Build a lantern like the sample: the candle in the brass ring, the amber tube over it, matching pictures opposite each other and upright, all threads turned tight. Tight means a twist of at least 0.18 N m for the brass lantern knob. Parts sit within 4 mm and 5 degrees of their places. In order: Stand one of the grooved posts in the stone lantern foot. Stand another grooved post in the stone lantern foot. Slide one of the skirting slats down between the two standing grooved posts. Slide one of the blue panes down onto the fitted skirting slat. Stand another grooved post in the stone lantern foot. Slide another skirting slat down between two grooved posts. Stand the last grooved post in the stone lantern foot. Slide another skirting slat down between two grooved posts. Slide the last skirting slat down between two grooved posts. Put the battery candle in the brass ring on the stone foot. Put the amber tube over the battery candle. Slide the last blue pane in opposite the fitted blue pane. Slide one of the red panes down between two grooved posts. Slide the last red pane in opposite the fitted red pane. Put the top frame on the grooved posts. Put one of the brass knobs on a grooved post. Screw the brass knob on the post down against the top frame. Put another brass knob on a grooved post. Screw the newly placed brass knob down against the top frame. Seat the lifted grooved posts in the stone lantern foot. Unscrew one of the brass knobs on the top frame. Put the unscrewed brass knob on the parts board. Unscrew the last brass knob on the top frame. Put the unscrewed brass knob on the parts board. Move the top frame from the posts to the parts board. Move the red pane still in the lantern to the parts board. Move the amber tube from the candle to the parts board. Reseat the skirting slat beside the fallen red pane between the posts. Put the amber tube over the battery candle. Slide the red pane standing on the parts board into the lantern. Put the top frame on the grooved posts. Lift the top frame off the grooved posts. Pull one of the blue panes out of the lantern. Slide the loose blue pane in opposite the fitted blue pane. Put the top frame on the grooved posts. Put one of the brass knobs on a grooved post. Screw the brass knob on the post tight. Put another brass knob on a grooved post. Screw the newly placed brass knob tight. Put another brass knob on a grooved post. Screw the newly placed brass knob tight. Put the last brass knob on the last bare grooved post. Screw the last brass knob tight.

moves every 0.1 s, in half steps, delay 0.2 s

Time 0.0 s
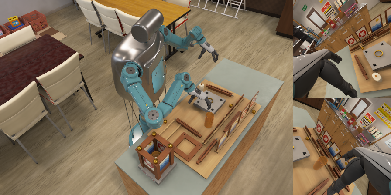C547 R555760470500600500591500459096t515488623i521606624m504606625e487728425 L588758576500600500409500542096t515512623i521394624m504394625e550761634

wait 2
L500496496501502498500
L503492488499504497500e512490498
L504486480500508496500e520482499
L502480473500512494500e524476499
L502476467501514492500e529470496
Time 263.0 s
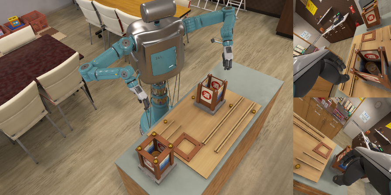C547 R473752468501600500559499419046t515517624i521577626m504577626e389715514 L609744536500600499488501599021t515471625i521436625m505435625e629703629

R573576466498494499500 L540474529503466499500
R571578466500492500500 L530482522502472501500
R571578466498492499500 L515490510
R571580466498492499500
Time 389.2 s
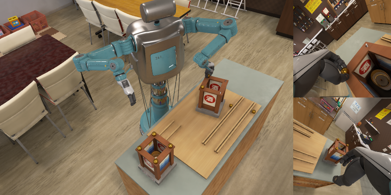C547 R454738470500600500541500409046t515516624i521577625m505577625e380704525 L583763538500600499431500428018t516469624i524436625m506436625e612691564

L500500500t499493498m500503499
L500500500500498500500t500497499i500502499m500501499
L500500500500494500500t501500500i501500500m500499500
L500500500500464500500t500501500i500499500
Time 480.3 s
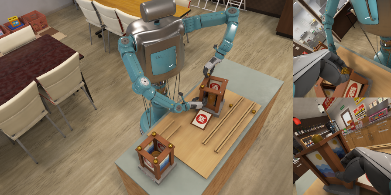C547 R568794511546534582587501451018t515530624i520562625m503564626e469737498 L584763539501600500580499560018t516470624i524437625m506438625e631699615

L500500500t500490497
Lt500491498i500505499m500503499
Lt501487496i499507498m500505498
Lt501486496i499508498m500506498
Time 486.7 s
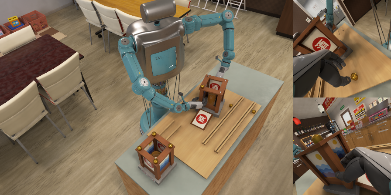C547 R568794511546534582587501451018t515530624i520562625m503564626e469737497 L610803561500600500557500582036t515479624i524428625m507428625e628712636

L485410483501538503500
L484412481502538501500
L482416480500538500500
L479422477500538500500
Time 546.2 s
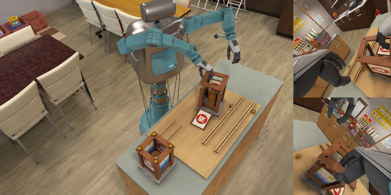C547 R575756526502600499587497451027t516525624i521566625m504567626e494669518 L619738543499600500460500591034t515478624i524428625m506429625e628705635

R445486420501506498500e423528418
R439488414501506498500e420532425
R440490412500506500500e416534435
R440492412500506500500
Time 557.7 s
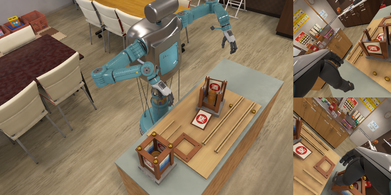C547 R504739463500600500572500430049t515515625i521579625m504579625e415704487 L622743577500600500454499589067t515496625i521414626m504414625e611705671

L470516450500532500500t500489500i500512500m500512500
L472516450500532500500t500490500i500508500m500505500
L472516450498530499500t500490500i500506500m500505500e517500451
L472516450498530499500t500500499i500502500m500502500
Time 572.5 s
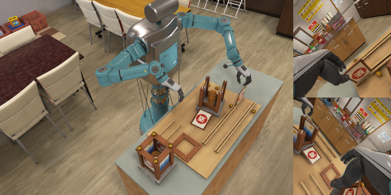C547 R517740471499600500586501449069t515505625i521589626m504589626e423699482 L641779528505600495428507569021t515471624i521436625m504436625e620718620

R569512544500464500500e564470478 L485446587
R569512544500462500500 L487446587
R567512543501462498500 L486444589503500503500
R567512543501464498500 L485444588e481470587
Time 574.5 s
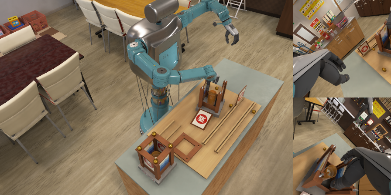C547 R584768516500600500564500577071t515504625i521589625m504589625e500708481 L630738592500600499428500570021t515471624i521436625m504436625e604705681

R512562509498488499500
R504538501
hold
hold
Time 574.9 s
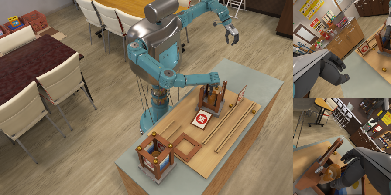C547 R589782519500600500553500585071t515504625i521589625m504589625e509719488 L630738592500600499428500570021t515471624i521436625m504436625e604705681

R500500500
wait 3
R500512500
R501524503
R501530503
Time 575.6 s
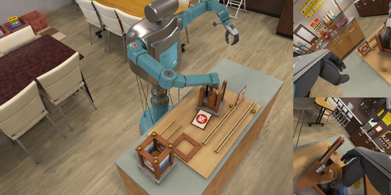C547 R589782519500600500553500585071t515504625i521589625m504589625e510720488 L630738592500600499428500570021t515471624i521436625m504436625e604705681

R500526500
R500526500
R500524500
R499514502
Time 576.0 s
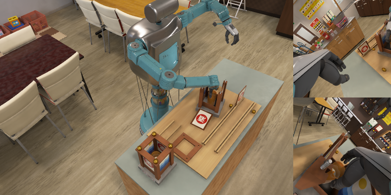C547 R589788519500600500553500585071t515504625i521589625m504589625e510723490 L630738592500600499428500570021t515471624i521436625m504436625e604705681

hold
R500500500
hold
Rt500504500i500495500m500495500
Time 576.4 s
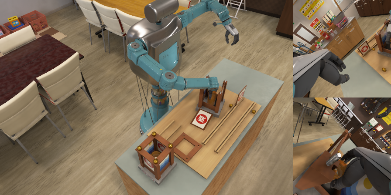C547 R589791519500600500553500585071t515504625i521589625m504589625e510725490 L630738592500600499428500570021t515471624i521436625m504436625e604705681

hold
Rt500504500i500495500m500495500
Rt500504500i500495500m500495500
Rt500504500i500495500m500495500
Ri500495500m500495500
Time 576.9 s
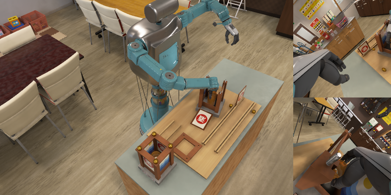C547 R589791519500600500553500585063t515507625i521585625m504585626e510725490 L630738592500600499428500570021t515471624i521436625m504436625e604705681

Rt500504500i500495500m500495500
Rt500504500i500495500m500495500
Rt500504500i500499500m500495500
Rt500499500m500494500
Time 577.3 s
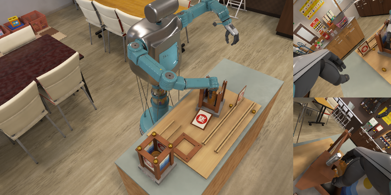C547 R589791519500600500553500585053t515511625i521579625m504579626e510725490 L630738592500600499428500570021t515471624i521436625m504436625e604705681

Rt500503500i500497500m500499500
Rt500507499i500495499m500499499
hold
Rt500508499i500495499m500497499
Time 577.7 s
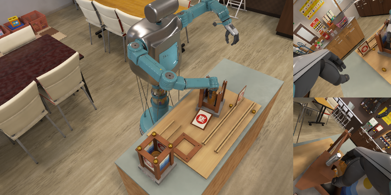C547 R589791519500600500553500585051t515511625i521578626m504576626e510725490 L630738592500600499428500570021t515471624i521436625m504436625e604705681

hold
hold
R500490500e501488498
R500480500e500482496
R500470500e498480493
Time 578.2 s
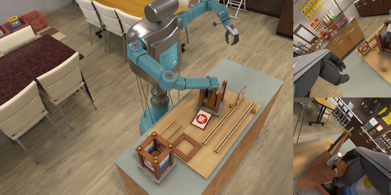C547 R589791519500600500553500585050t515512624i522577625m504576625e510725490 L630738592500600499428500570021t515471624i521436625m504436625e604705681

R500464500e501480492
R500452500e497474490
R500442500e497468490
R500438500e499466491
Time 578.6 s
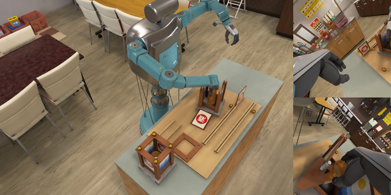C547 R589785519500600500553500585050t515512624i522577625m504576625e510721489 L630738592500600499428500570021t515471624i521436625m504436625e604705681

R500440500e498468493
R500444500e498470495
R500448500e501472496
R500468500e499482497
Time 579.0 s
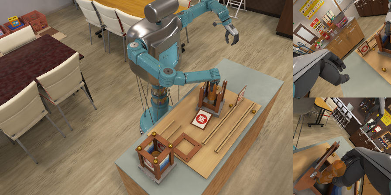C547 R589773519500600500553500585049t515513624i522577625m504575625e509714487 L630738592500600499428500570021t515471624i521436625m504436625e604705681

R500488500502500501500
hold
hold
hold
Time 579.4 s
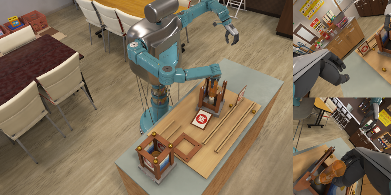C547 R589766519500600500553500585049t515513624i522577625m504575625e509710486 L630738592500600499428500570021t515471624i521436625m504436625e604705681

Rt502507500i499495500
hold
hold
R500466500
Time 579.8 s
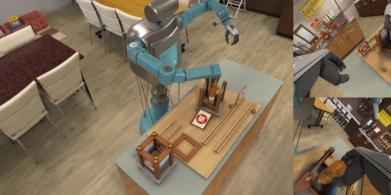C547 R589766519500600500553500585049t515513624i522577625m504575625e509711487 L630738592500600499428500570021t515471624i521436625m504436625e604705681

R498430499
R491406496
R481400495500502500500e483444489
R467402491500504500500t499507499i500494499e464440482
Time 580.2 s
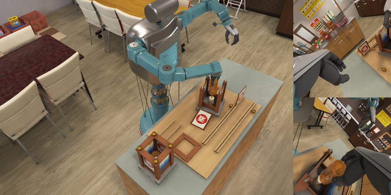C547 R589759519500600500553500585049t516513625i521578626m504575625e509707486 L630738592500600499428500570021t515471624i521436625m504436625e604705681

R453408488502508501500e449444476
R435424481502510501500
R420442475501510503500
R408464472501512503500
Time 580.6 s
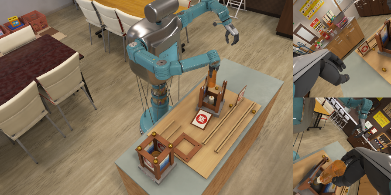C547 R582738517500600501556499583049t515513624i521577625m504575625e502695482 L630738592500600499428500570021t515471624i521436625m504436625e604705681

R401480472502514501500
R400498471502514501500e389500471
R400514469503512503500e392510479
R406534472503512503500e400520487
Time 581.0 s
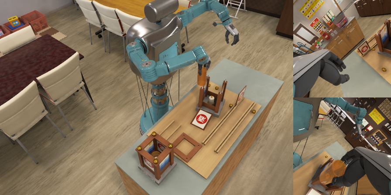C547 R563730511500600501563499578049t515513624i521577625m504575625e482691474 L630738592500600499428500570021t515471624i521436625m504436625e604704681

R416552473501512503500
R431572479501508503500
R448588484501506503500
R469600490
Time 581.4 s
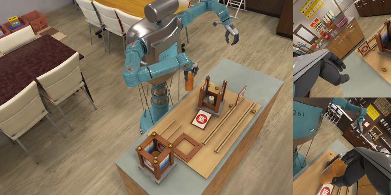C547 R543736505499600502570499571049t515513624i521577625m504575625e459695471 L630738592500600499428500570021t515471624i521436625m504436625e604705681

R485604494500502500500e483536500
R494606500500502500500e498532499
R498606499
R500604500
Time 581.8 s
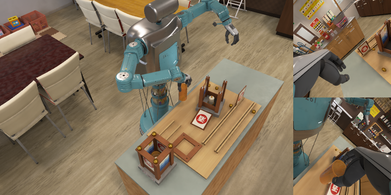C547 R535756503499600503572499569049t515513624i521577625m504575625e451704471 L630738592500600499428500570021t515471624i521436625m504436625e604705681

R500604500
R500592500
R500578500e514528501
R500566500t502507500e514522501
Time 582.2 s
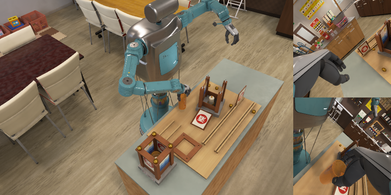C547 R535779503498600503573499569049t515513624i521577625m504575625e453713471 L630738592500600499428500570021t515471624i521436625m504436625e604705681

R500556500
R500534500
hold
hold
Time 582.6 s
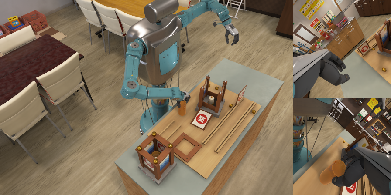C547 R535794503498600503573499568049t516513624i521577625m504574625e456719472 L630738592500600499428500570021t515471624i521436625m504436625e604705681

hold
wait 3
R501506498
R501510498501500503500t499507500m501499500
R500510500
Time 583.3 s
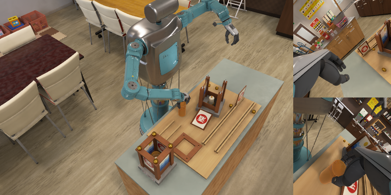C547 R535795503499600503573499569049t516513624i521577625m504574625e456719472 L630738592500600499428500570021t515471624i521436625m504436625e604705681

R500508500
hold
R500502500t501506500i499496500m500499500
Rt500502500i500499500m500499500
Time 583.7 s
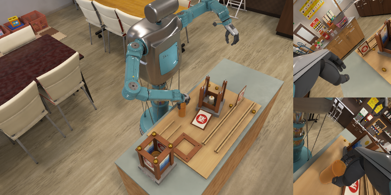C547 R535798503497600504573499568049t515513625i521577625m505575625e457721472 L630738592500600499428500570021t515471624i521436625m504436625e604705681

Rt500499500i500501500m500501500
Rt500498500i500501500
Rt500498500i500502500m500502500
Rt500497500i500502500m500503500
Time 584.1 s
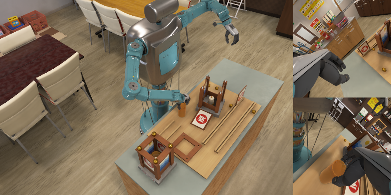C547 R535798503497600504573499568051t515512625i522579626m504575625e457721472 L630738592500600499428500570021t515471624i521436625m504436625e604705681

Rt500495500i500506500m500508500
Rt500494500i500507500m500511500
Rt500497500i500506500
hold
Rm500501500
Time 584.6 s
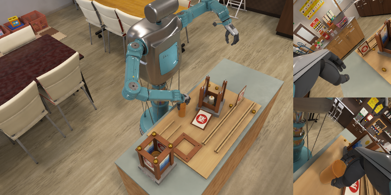C547 R535798503497600504573499568062t515507625i521584626m504583626e457721472 L630738592500600499428500570021t515471624i521436625m504436625e604705681

hold
hold
R500470500
R506442500t501501500i500498500m500497500
R534438496497498497500t501506500i500492500m500492500
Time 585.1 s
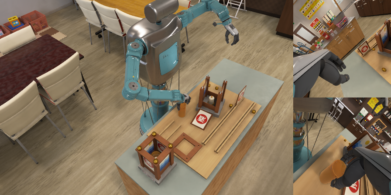C547 R535797503497600504573500569067t514506625i522587626m504587626e457721472 L630738592500600499428500570021t515471624i521436625m504436625e604705681

R560450489495496496500t500510500i500489500m500488500e547478495
R561466460494494493500t500510500i500488500m500488500
R552482434492494493500t500510500i500488500m500488500
R557492443491492490500t500510500i500487500m500487500
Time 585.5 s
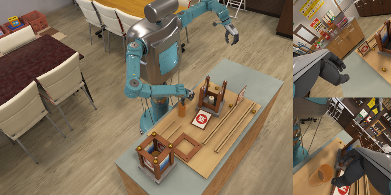C547 R544785501500600501571500570051t515512625i522578626m504578626e460716471 L630738592500600499428500570021t515471624i521436625m504436625e604705681

R574496469491492490500t500510500i500494500m500494500
R587498502491492490500t500511500i500494500m500494500e578504509
R593500526492494493500t500504499i499496499m500497499e582500515
R590500538492494493500t500502500i500497500m500498500e583502520
